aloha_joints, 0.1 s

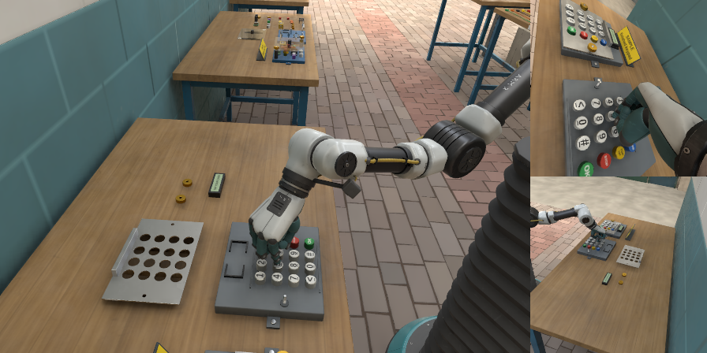R joints 44 1 62 15 -71 -23, 659 -201 53, 1 0 -100, 93 37 1, 0, tips 21 44 80, 17 48 124, 6 43 75, -10 40 66, -22 38 60. Torso joints 402. Base. Camera 914 244 608, -37 -73 -58, -90 44 2
[0.761, 0.021, 1.087, 0.260, -1.231, -0.401, 0.00, 0.021, 0.044, 0.080, 0.017, 0.048, 0.124, 0.006, 0.043, 0.075, -0.010, 0.040, 0.066, -0.022, 0.038, 0.060, 0.402, 0.000, 0.000, 0.000]

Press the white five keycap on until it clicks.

[0.758, 0.021, 1.031, 0.265, -1.176, -0.418, 0.00, 0.022, 0.045, 0.080, 0.017, 0.047, 0.124, 0.007, 0.044, 0.075, -0.010, 0.040, 0.066, -0.022, 0.038, 0.060, 0.402, 0.000, 0.000, 0.000]
